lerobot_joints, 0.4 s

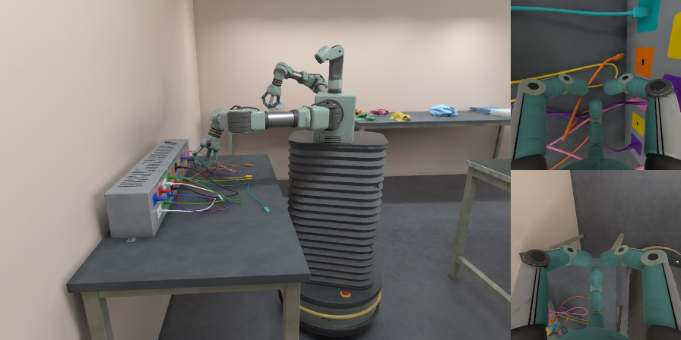R joints 142 72 -114 119 -124 118 24, 423 -413 267, 36 -13 -93, -87 31 -38, 13, tips 0 -14 132, 12 7 132, -13 8 133. L joints 91 35 -95 96 -150 111 69, 596 241 67, 31 29 -91, 66 62 42, 22, tips 0 19 133, 16 -10 133, -17 -10 133. Torso joints 278. Base. Camera 11 1543 487, 24 -92 -30, -97 -24 -2
{"right_j1.pos": 142.1, "right_j2.pos": 72.3, "right_j3.pos": -114.3, "right_j4.pos": 119.4, "right_j5.pos": -124.4, "right_j6.pos": 117.5, "right_j7.pos": 23.7, "right_grip.pos": 9, "right_thumb_x.pos": 0.0, "right_thumb_y.pos": -14.4, "right_thumb_z.pos": 132.2, "right_index_x.pos": 12.3, "right_index_y.pos": 7.1, "right_index_z.pos": 132.4, "right_middle_x.pos": -12.7, "right_middle_y.pos": 7.6, "right_middle_z.pos": 132.7, "left_j1.pos": 91.2, "left_j2.pos": 35.0, "left_j3.pos": -95.5, "left_j4.pos": 95.6, "left_j5.pos": -149.8, "left_j6.pos": 110.9, "left_j7.pos": 68.6, "left_grip.pos": 16, "left_thumb_x.pos": 0.0, "left_thumb_y.pos": 19.1, "left_thumb_z.pos": 132.8, "left_index_x.pos": 16.2, "left_index_y.pos": -9.6, "left_index_z.pos": 132.5, "left_middle_x.pos": -16.9, "left_middle_y.pos": -10.0, "left_middle_z.pos": 132.8, "t1.pos": 278.3, "forward.pos": 0.0, "left.pos": 0.0, "turn_left.pos": 0.0}

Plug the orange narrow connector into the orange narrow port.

{"right_j1.pos": 142.1, "right_j2.pos": 72.3, "right_j3.pos": -114.3, "right_j4.pos": 119.3, "right_j5.pos": -124.4, "right_j6.pos": 117.5, "right_j7.pos": 23.7, "right_grip.pos": 9, "right_thumb_x.pos": 0.0, "right_thumb_y.pos": -14.6, "right_thumb_z.pos": 132.3, "right_index_x.pos": 12.1, "right_index_y.pos": 6.8, "right_index_z.pos": 132.4, "right_middle_x.pos": -12.4, "right_middle_y.pos": 7.7, "right_middle_z.pos": 132.8, "left_j1.pos": 90.5, "left_j2.pos": 35.7, "left_j3.pos": -95.7, "left_j4.pos": 94.1, "left_j5.pos": -150.3, "left_j6.pos": 109.0, "left_j7.pos": 67.3, "left_grip.pos": 15, "left_thumb_x.pos": 0.0, "left_thumb_y.pos": 19.5, "left_thumb_z.pos": 132.7, "left_index_x.pos": 16.0, "left_index_y.pos": -9.3, "left_index_z.pos": 132.6, "left_middle_x.pos": -17.3, "left_middle_y.pos": -9.5, "left_middle_z.pos": 132.6, "t1.pos": 278.3, "forward.pos": 0.2, "left.pos": 0.0, "turn_left.pos": 0.0}
